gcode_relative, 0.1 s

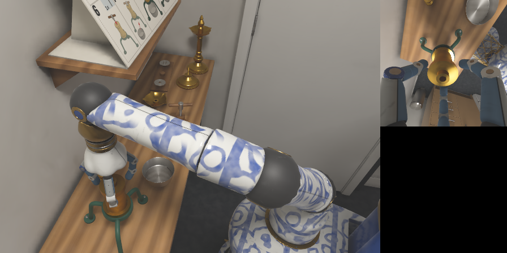R 506 219 199, 0 -1 -100, -99 -11 0, 70, tips 0 -43 146, 38 21 146, -37 22 147. Base. Camera 209 516 773, 26 -68 -69, -92 -40 5

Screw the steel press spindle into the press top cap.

G91 G1 X-0.7 Y-1.3 Z9.3 A0.0 B0.0 C0.5 S70.1
M100 (index) -0.4 1.4 0.1
